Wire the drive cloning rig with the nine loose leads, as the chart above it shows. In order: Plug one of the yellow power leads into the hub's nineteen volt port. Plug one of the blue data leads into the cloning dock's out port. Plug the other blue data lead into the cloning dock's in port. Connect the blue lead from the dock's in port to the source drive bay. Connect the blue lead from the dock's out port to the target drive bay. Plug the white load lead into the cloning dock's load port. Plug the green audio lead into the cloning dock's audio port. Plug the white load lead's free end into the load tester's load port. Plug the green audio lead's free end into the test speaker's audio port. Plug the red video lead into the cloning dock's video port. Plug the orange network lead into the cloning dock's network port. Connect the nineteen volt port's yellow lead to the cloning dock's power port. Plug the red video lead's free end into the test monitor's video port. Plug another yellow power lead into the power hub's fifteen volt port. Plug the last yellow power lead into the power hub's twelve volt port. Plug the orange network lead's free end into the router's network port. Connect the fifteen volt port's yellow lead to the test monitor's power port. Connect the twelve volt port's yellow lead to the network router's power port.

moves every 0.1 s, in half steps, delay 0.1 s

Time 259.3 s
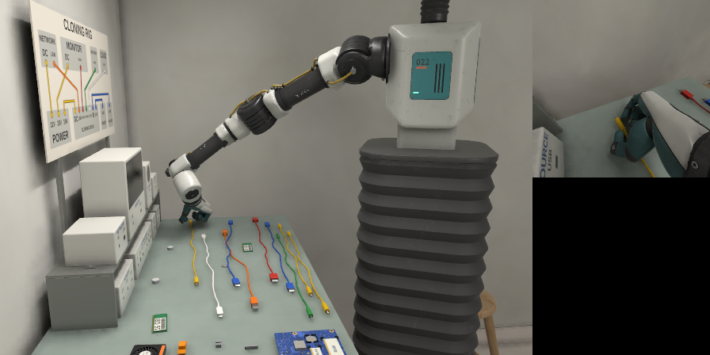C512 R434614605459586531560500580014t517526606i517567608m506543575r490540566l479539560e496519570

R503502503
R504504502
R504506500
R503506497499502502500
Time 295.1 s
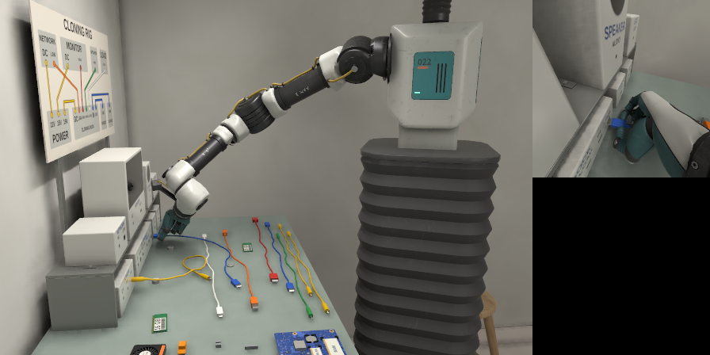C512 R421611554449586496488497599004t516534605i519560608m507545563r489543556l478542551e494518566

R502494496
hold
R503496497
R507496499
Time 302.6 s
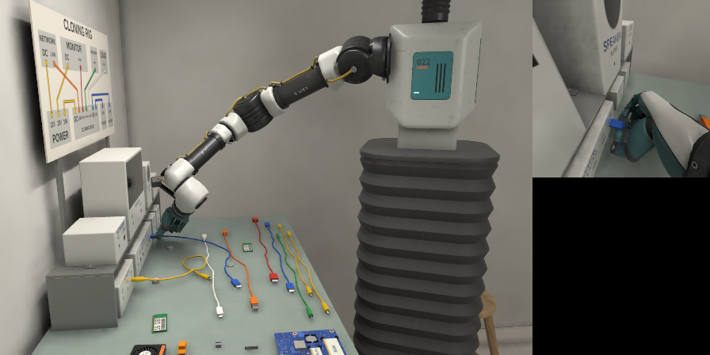C512 R421608553445584498492497600015t517526606i517568607m507544574r490540566l479539559e494517566

R558468507501502494500
R560470508501500494500
R550476506500500496500
R533484503
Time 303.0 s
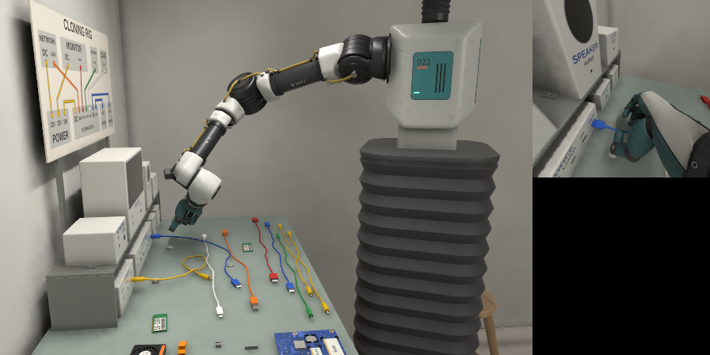C512 R431603555448585498493498600015t517526606i517568607m507544574r490540566l479539559e489504568

R517488501499502497500
hold
hold
R501496498
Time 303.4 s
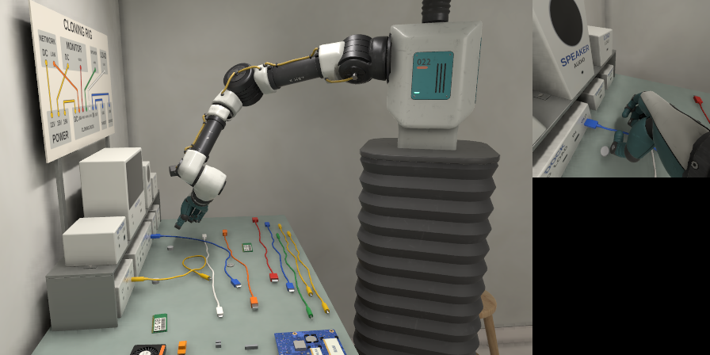C512 R434602555449586498494498600015t517526606i517568607m507544574r490540566l479539559e487498565

B500500499
B500500490
B499500474
B499500456
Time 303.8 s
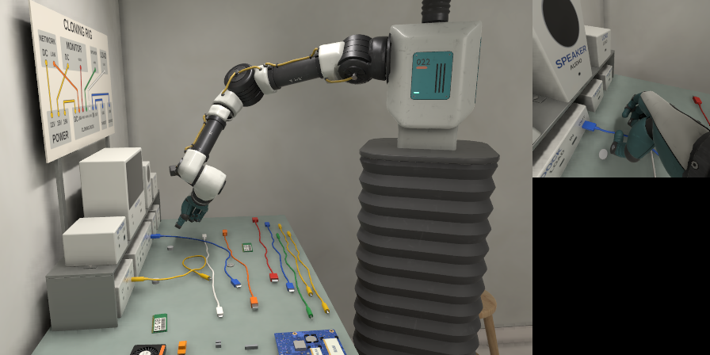C512 R435602558449586499496498600015t517526606i517568607m507544574r490540566l479539559e487498567

B498500443
B498500436
B498500439
B499500446
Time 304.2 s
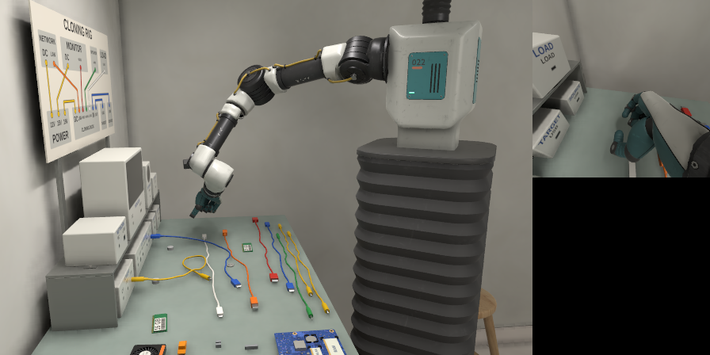C512 R444602587450586508512498599015t517526606i517568607m507544574r490540566l479539559e496498585

B499500459
B499500477
hold
hold
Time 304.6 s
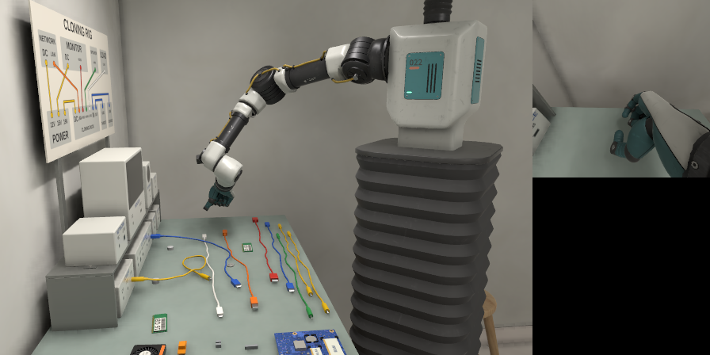C512 R451602603450586512522499598015t517526606i517568607m507544574r490540566l479539559e504498598

R503496497i500499500 B500500500
R513496495500508500500t500502499i500498499
R528496490500518500500t501505498i501495498m500500498r500500498l500500499
R544496484500532500500t500502500i500498500m499500500r500499500l500499500
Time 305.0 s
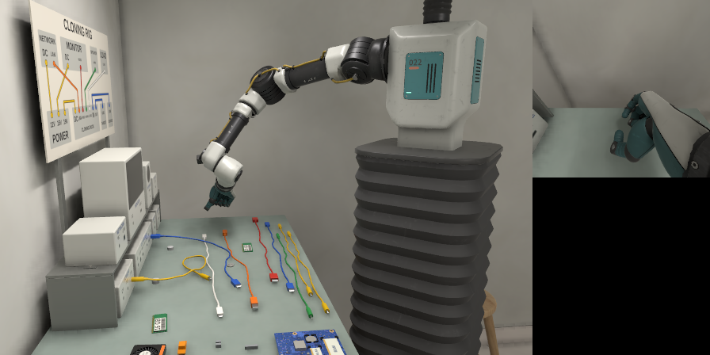C512 R453602603451586514525499597013t517527606i517567607m507544574r490540566l479539559e505498598

R559496480500540500500t500499501i500501501r500500501l500500501
R569498475500550500500r500500501
R579498473500556500500m500500501
R582498470499558502500t500499500
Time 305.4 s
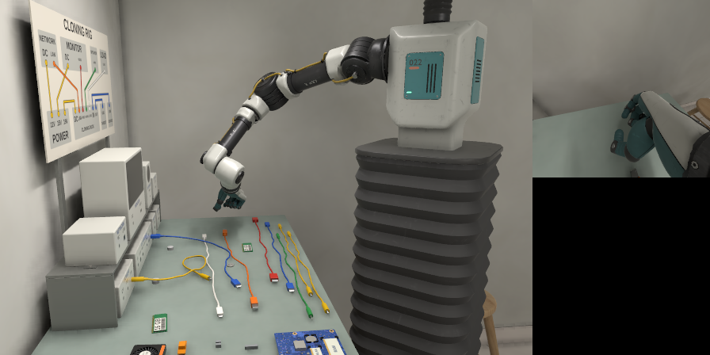C512 R464602599457586527552499586013t517528607i518567607m506544574r490540566l479539560e507503600

R582498470499558502500
R582500472500560500500
R581500474500560500500
R580504476500560500500
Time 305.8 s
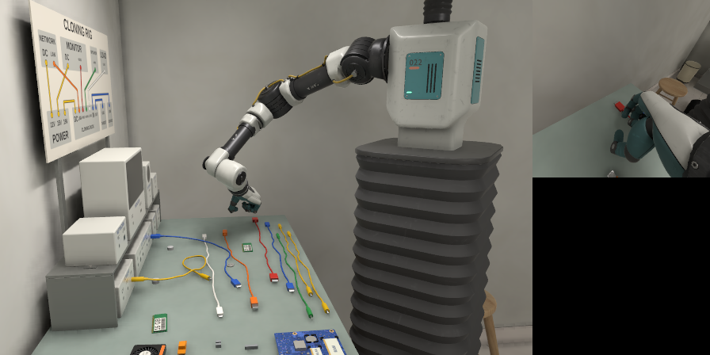C512 R481603595470586542581500559013t517527606i518567608m506544574r490540566l479539560e510509600

R580510480500558500500
R571526491500552500500
R558536501500544500500
R543538506500532500500
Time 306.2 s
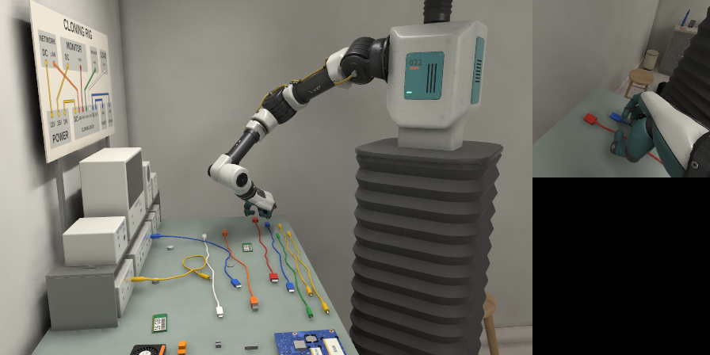C512 R496606592487586550597500526013t517527606i518567607m506544574r490540566l479539560e514514602

R528530506500520500500
R514516504500510500500
R504504500
hold
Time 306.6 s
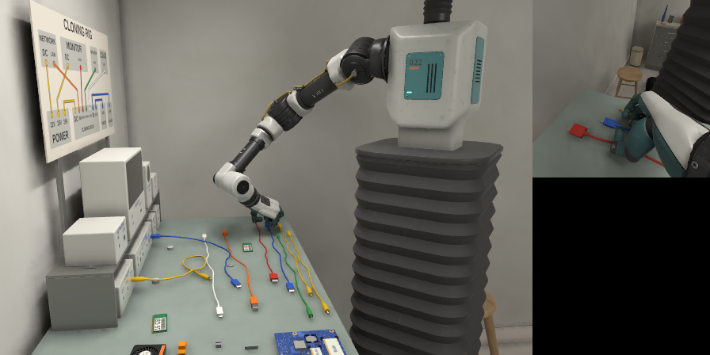C512 R501612594494586551599500513013t517527606i518567608m506544574r490540566l479539560e518520602

hold
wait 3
R501506509
R503514519
R503518523
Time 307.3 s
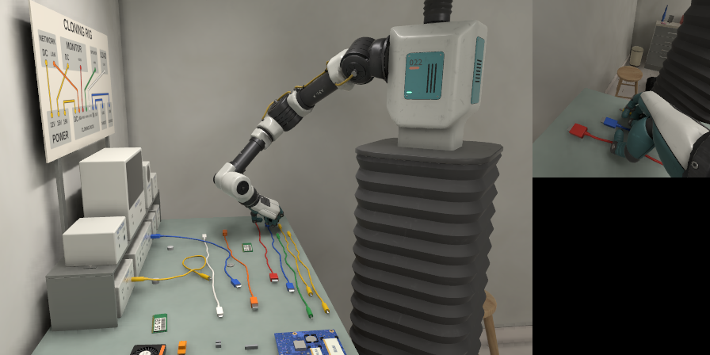C512 R501613595494586551599500513013t517527606i518567608m506544574r490540566l479539560e519520602

R501516518
R500516511
R500516504
R502510501
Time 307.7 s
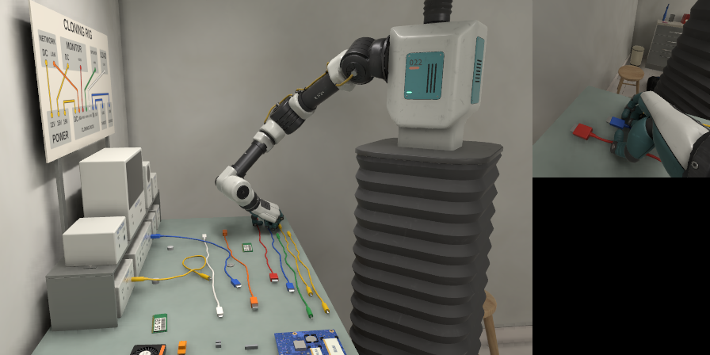C512 R501617599494586551599500513013t517527606i518567607m506544574r490540566l479539560e520522602

hold
hold
Rt500505500i500496500
hold
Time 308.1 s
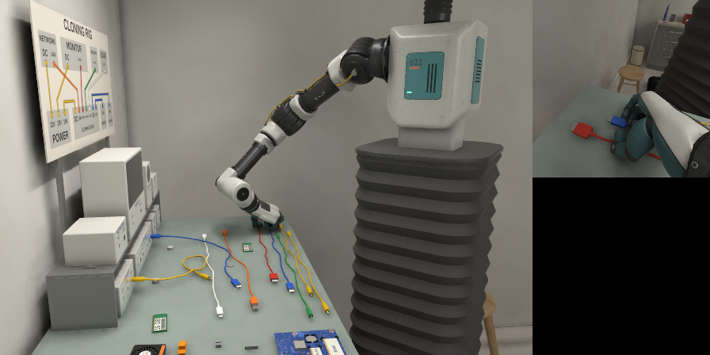C512 R501618599494586551599500513013t518527606i518566607m506544574r490540566l479539560e521524602

Ri500496500
Ri500495501
hold
Rt499504500i500495500
